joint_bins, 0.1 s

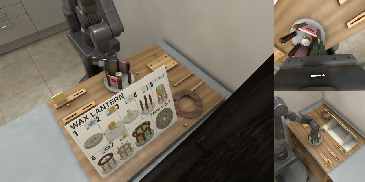R joints 7 25 109 0 46 23, 412 -111 115, 0 0 -100, -50 -87 0, 4. Torso joints 462. Base. Camera 944 -339 760, -44 35 -83, 61 79 1

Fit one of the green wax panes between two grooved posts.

128 128 128 128 128 128 46 128 128 128 128
